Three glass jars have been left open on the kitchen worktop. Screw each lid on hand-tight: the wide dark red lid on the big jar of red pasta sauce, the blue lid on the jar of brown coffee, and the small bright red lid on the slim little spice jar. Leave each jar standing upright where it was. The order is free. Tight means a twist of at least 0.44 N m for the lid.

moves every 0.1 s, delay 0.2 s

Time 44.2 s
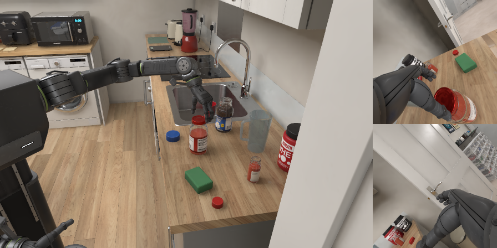C530 R433634348581500559559500419080t513485601i517594601m504595602r489595599l476593582e322630302 L513623472500600500434500575077t512506605i520417605m506416605r492466555l482467550e431589514

L508519438500488500500
L508521438499488499500
L508521438499488499500
L508521438499488499500
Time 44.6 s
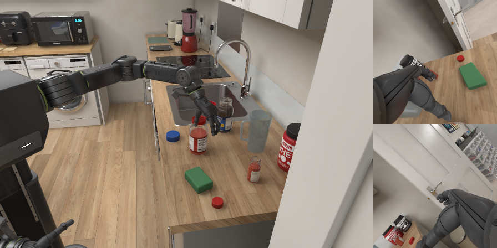C530 R434634347581500559559500419080t513485601i517594601m504595602r489595599l476593582e322630302 L516627454499600501425499566077t512506605i520417605m506416605r492466555l482467550e437586510

L508521438499488499500
L508521438499488499500e536488457
L508522439500488499500e536491453
L508521443500488499500e532493452
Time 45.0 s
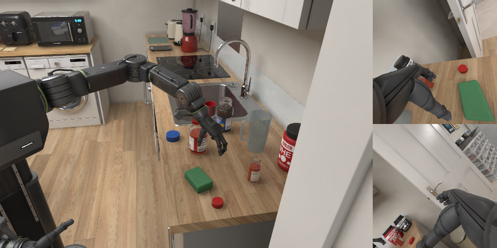C530 R434634347581500559559500419080t513485601i517594601m504595602r489595599l476593582e322630302 L519636430499600500415499553077t512506605i520417605m506416605r492466555l482467550e452582497

L507522448500489499500e528497452
L505521458500491499500
L504519468500493499500
L502516480500495499500
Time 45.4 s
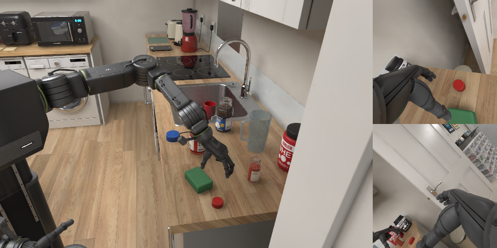C530 R434634347581500559559500419080t513485601i517594601m504595602r489595599l476593582e322630302 L522643411499600500409500541077t512506605i520417605m506416605r492466555l482467550e461580481

L501514489
L500511495
L499509498
L499506500500499500500
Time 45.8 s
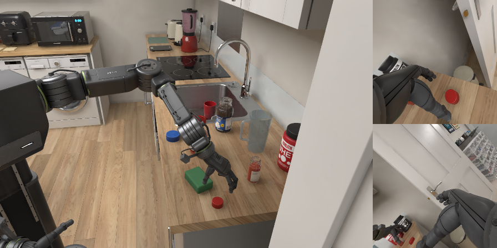C530 R434634347581500559559500419080t513485601i517594601m504595602r489595599l476593582e322630302 L523649404500600500407500536077t512506605i520417605m506416605r492466555l482467550e464581475

hold
hold
hold
hold
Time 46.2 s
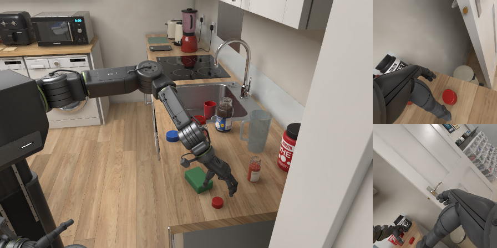C530 R434634347581500559559500419080t513485601i517594601m504595602r489595599l476593582e322630302 L523651404500600500407500536077t512506605i520417605m506416605r492466555l482467550e464582474

hold
L499499500
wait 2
L499510499t500498500i500503500m500502500
L499520498t500496500i500506500m500505500
L499529498t500496500
L499530499499501499500t500496500i500504500m500505500
L498527500t500496500m500504500
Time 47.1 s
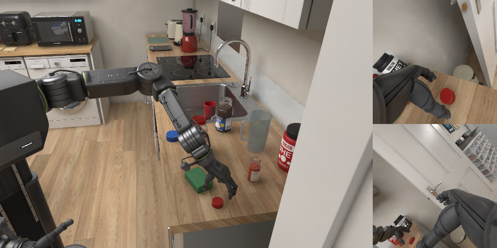C530 R433634347581500559559500419080t513485601i517594601m504595602r489595599l476593582e322630302 L523657403500600500407500536069t513502605i520422605m506420605r492466555l482467550e465585472

L498521501t500500499m500501500
L498512500t500492501i500505501m500504500
L499505500t500499500i500501500m500501500
L499501500t500494500i500503500m500503500
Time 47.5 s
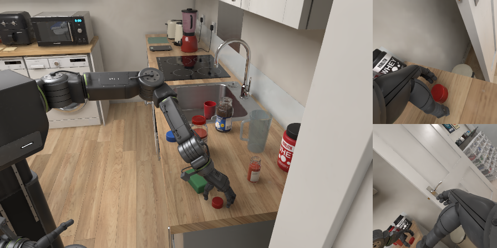C530 R434634347581500559559500419080t513485601i517594601m504595602r489595599l476593582e322630302 L523665403500600499407500536064t513499604i520424605m506423605r492466555l482467550e465588471

Lt500502499i500498499m500499500
Li500498500
Lm500499500
Lt500494500i500507500m500506500
Lt500487500i500512500m500512500
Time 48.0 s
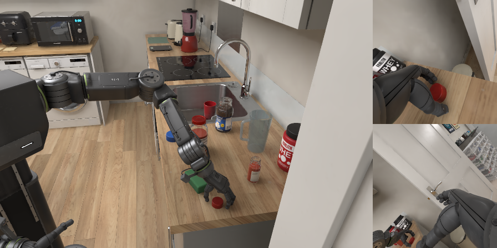C530 R434634347581500559559500419080t513485601i517594601m504595602r489595599l476593582e322630302 L523666403500600499407501536060t513497604i520424605m505424605r492466555l482467550e465589470

Lt500487500i500511500m500512500
Lt500489500i500507500m500511500
Lt500493499i500504499m500504499
Lt501481496i499510498m500508497r500500498l500500498
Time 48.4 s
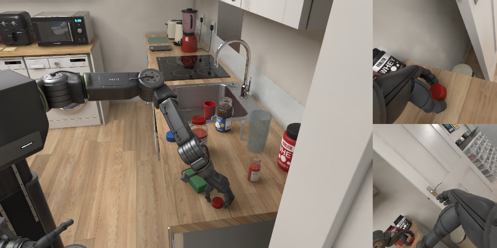C530 R434634347581500559559500419080t513485601i517594601m504595602r489595599l476593582e322630302 L523666403500600499407501536040t513487604i520435605m505434605r492466555l482467550e465589470

Lt503469489i498515496m499514494l501500498
Lt503468488i498516496m499516494r500500498
L499491501500498500500t503467487i498518495m499518494r500500498l501499498
L501477502500496500500r500500498e500487502
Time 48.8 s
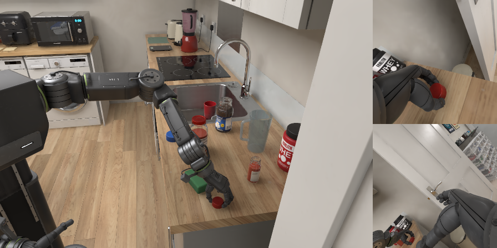C530 R434634347581500559559500419080t513485601i517594601m504595602r489595599l476593582e322630302 L523666403500600499407501536031t513482604i520439605m505437605r492466553l482467548e465589470

L506463507500491500500t502475492i499514497m500515496r500500498l500500498
L513454515500485500500t501481495i499511498m501511497r500500498l500500498
L520452523500480500500t501484496i500509499m501509498r500500498
L526454530500478500500t501484496r500500498l500500498
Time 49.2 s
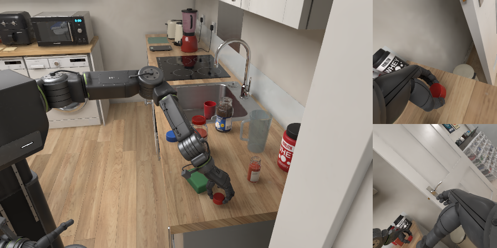C530 R434634347581500559559500419080t513485601i517594601m504595602r489595599l476593582e322629302 L525658405501600499405501530031t513482604i520439605m505437605r492466551l482467546e465584472

L530459534501477500500t501484496i499508498r500499498
L533464537501477500500l500499499
L536469540501477500500t501485496r500499499l500499499
L538473542500477500500t501482495i499509498m499510497r500499499e504491487
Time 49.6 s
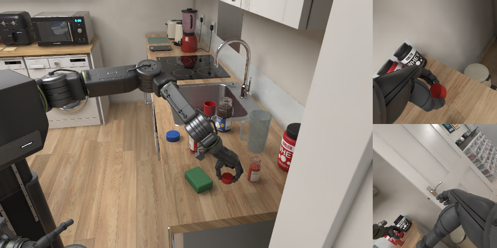C530 R433634347581500559559500419080t513485601i517594601m504595602r489595599l476593582e322629302 L533644413501600499400501509032t513482604i520439605m506437605r492466549l482467544e464581474

L537479542500478500500t501479494i499510498m499511497l500499499e505495484
L535484539501479499500t502475493i499512498m499513496e505497480
L530489535501482499500t502475492i498512497r499499499
L525493528501486499500
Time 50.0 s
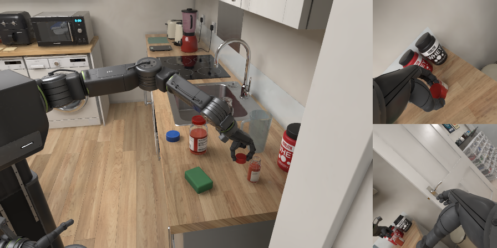C530 R434634347581500559559500419080t513485601i517594601m504595602r489595599l476593582e322630302 L547634428500600499402499479032t512482604i520439605m505437605r492465548l482465543e465578470

L519496521501489499500t502476493m500512496
L513497515501492499500t502478494i499511498
L509498511t501479495i499510498m500511497
L506498508500497499500t501480495m500510497
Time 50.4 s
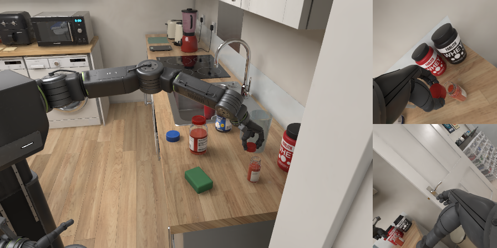C530 R434634347581500559559500419080t513485601i517594601m504595602r489595599l476593582e322630302 L556632437500600500407500463031t512482604i519439605m505438605r491464547l482465543e467579464

L504498506t501488497i500506498m500507498
L503499505t501488498i500505499
Lm500506499
Lt501485497i499507499m500507498
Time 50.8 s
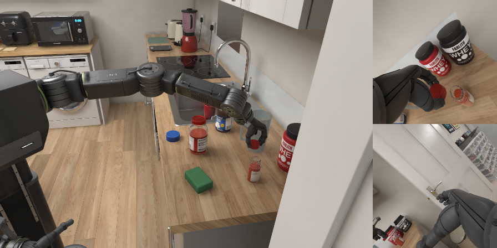C530 R434634347581500559559500419080t513485601i517594601m504595602r489595599l476593582e322630302 L559632440500600500409500460032t512483604i520439605m505438605r491464547l482465543e467580461

L499498500t501483496m500508498
Lt501484496
L498498500
hold
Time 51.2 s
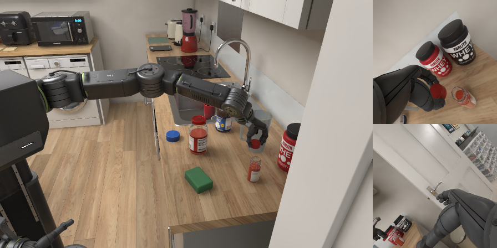C530 R434634347581500559559500419080t513485601i517594601m504595602r489595599l476593582e322630302 L560632441500600500409500459032t512483604i520439605m505437605r491464547l482465543e467580461

hold
hold
hold
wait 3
L496501493502500497500
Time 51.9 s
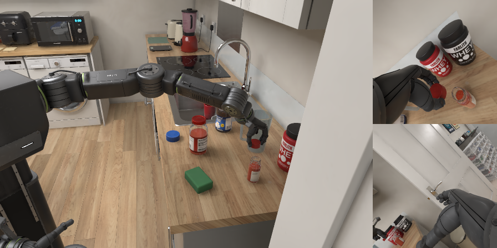C530 R434634347581500559559500419080t513485601i517594601m504595602r489595599l476593582e322630302 L560632441501600500409500459032t513483604i520439605m505437605r491464547l482465543e467580461

L496504487503500494500
L495507480505500490500
L495509478506500488500
L495511481506500489500
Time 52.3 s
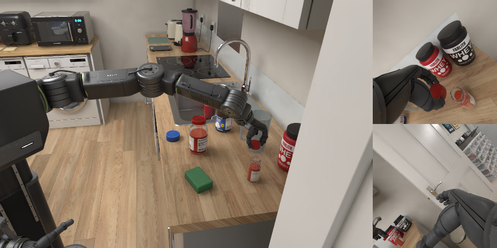C530 R434634348581500559559500419080t513485601i517594601m504595602r489595599l476593582e322630302 L559633439503600501409504459032t513483604i520439605m505437605r491464547l482465543e467580461

L496512486505500491500
L497511493503501494500
L498510497
L498508500
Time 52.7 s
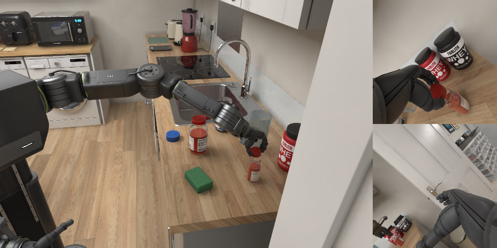C530 R434634347581500559559500419080t513485601i517594601m504595602r489595599l476593582e322630302 L559636433516598508410518460032t513483604i520439605m505437605r491464547l482465543e467581461

L498507500
L500504501
L502502502499500501500
L504502503497499506500
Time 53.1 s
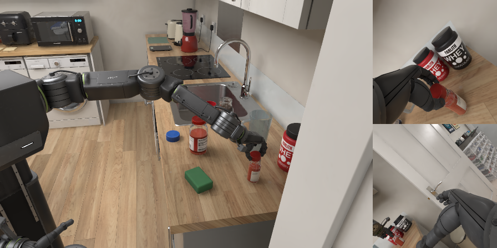C530 R434634347581500559559500419080t513485601i517594601m504595602r489595599l476593582e322630302 L559640432519598509410521461032t513483604i520439605m505437605r491464547l482465543e468583461

L503503503495499511500
L502504502493500514500
L501505500493500514500
L499507500
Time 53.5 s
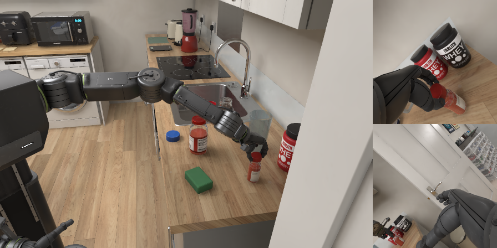C530 R434634347581500559559500419080t513485601i517594601m504595602r489595599l476593582e322630302 L560641433513599507409514460032t513483604i520439605m505437605r491464547l482465543e468584458

L498509500498500504500
hold
Lt500483496i499509498m501509497
Lt500480495i499511498m500511497
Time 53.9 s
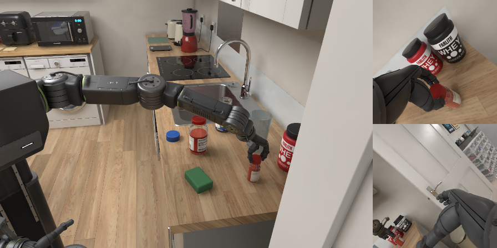C530 R434634347581500559559500419080t513485601i517594601m504595602r489595599l476593582e322630302 L560644433500600500409500460032t513483604i520439605m505437605r491464547l482465543e468587452

Lt501477493i499512497m500513496
Lt501475492i498513497
hold
L498503500500504500500t503469488i498516495m499517494
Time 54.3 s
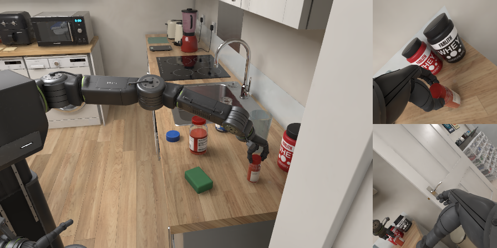C530 R433634347581500559559500419080t513485601i517594601m504595602r489595599l476593582e322630302 L560644433500600500408501460031t512482604i520440605m505437605r491464547l482465543e468587451

L498503500500511500500t503468488i498517495
L498503501500521501500e499496517
L498503501500530501500t503470489i498516496m500516495
L498503501500535500500t503471490i498515496
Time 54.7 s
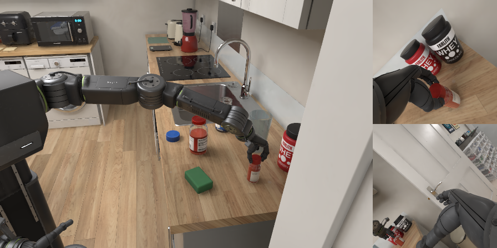C530 R433634347581500559559500419080t513485601i517594601m504595602r489595599l476593582e322630302 L560644432501600500406501466031t512482604i520440605m505438605r491464547l482465543e468587453

L498503501500538500500t502473491i499514497m500514496
L498503501500539500500t502477493i499512497m500512496
L498503501500539500500t502478494m500512497
L498503501500536500500i499511498
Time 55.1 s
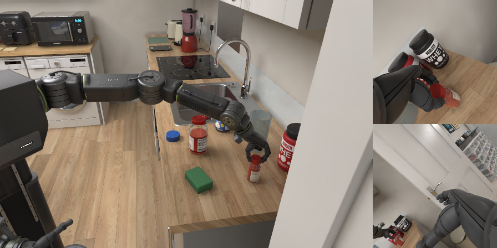C530 R433634347581500559559500419080t513485601i517594601m504595602r489595599l476593582e322630302 L560644432500600501400500506031t512482604i520439605m505438605r491464547l482465543e468587460

L498503501500531500500t502477493i499512497
L498503500500523500500
L497503500500514500500t501475492m500513496
hold
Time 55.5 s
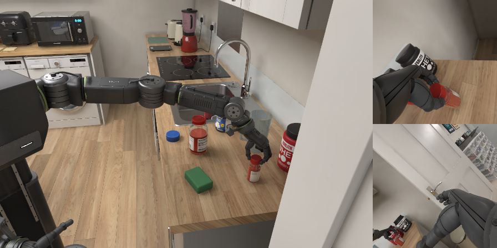C530 R433634347581500559559500419080t513485601i517594601m504595602r489595599l476593582e322630302 L560644433500600501411500545031t513482604i520440605m505438605r491464547l482465543e467590460

L497503501500502500500t501474492i498513497
L498503501
hold
hold
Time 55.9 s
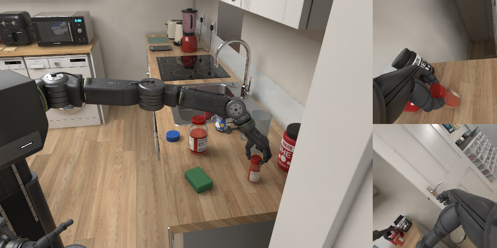C530 R433634347581500559559500419080t513485601i517594601m504595602r489595599l476593582e322630302 L559644432501600500415501552031t512482604i520440605m505438605r491464547l482465543e468592457

Rt500503501i500499501m500498501r500497502l500494504 L498497500
Rt500508503i500493503m500492503r500492503l501490506 L497491499
Rt500511503i500489504m500489503r500488502l501488507 L491485495500497500500
R500499502i500490503m500489502r500489501 L482481488500493500500t502482495i499509498m500510497
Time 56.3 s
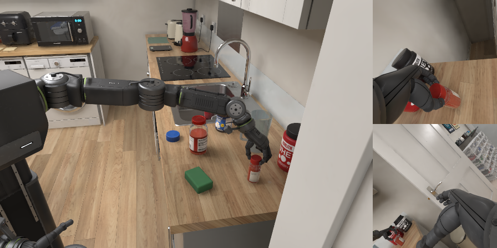C530 R433634347581500559559500419080t513486601i517594602m504594603r489594600l476590584e322630302 L559644432500600500415500552031t512482604i520440605m505438605r491464547l482465543e468592457

R506500510500503500500i500493501r500494500 L467480480500488500500t502481495
R515500520500507500500i500494500m500495500r500496500 L456481472500485500500t503479494i499510497m500511496
R527502531500512500500t500501500m500496500r500497500 L449483466500482500500t503476493i498512497m500512496e489477530
R536502539500516500500t500502500 L448485463499481500500t503475492m500513496
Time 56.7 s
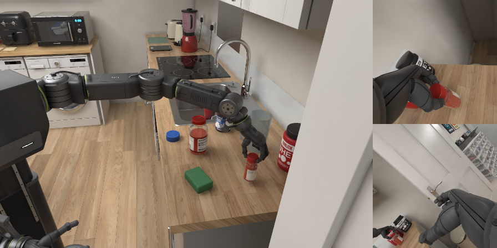C530 R436634350583500556556500417072t513496604i517580605m504581605r489581602l477580590e326632304 L551638427500600501409500542031t512483604i520440605m505438605r491464547l482465543e465585472

R541503545500518500500t500504501i500499501m500499500 L447486462499481500500t503474492i498513497
R542502548500519500500i500500501 L446485463499480501500t503473492
R541502549500518500500e561526568 L446484462500480501500
R541502548500518500500e554521576 L446484462500480501500
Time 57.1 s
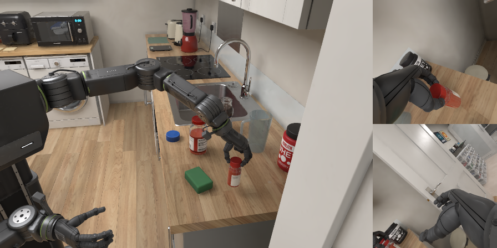C530 R448635361591500542542500409067t513499605i517579605m504579605r489579602l477580590e340642314 L536634416501600500403501523031t512482604i519440605m506438605r491464547l482465543e463581478

R543502546500518501500e551513581 L446485461500480500500t502475492e507484477
R545502542500518501500e554498573 L446485461500480500500e508475469
R542501532500516501500t499499499e556482552 L445485461501480501500e506461460
R536499521500513500500e549476536 L445485461501481501500t502476493i499512497m499512496e501447450
